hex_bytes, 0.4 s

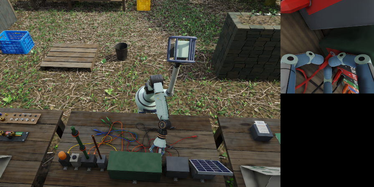R 117 1317 568, -24 70 -67, -79 -54 -28, 14, tips 0 -17 133, 11 5 129, -14 9 133. Base. Camera 1359, 0 74 67, 100 0 0

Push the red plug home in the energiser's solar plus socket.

79A7DE7BE7938ED7D1DF280080080081E8128137F27EF7FB800800800
